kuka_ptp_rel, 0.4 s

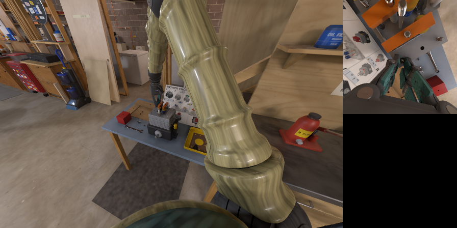R joints 140 1 -12 93 10 -48 -5, 797 -341 214, 0 1 -100, 21 98 1, 12. Torso joints 601. Base. Head -32 38. Camera 123 -45 682, 67 -42 -62, -53 -85 0

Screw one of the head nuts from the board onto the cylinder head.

PTP_REL {A1 1.06, A2 4.72, A3 5.92, A4 0.22, A5 -10.63, A6 0.62, A7 -19.91}
GRIP(27.2)
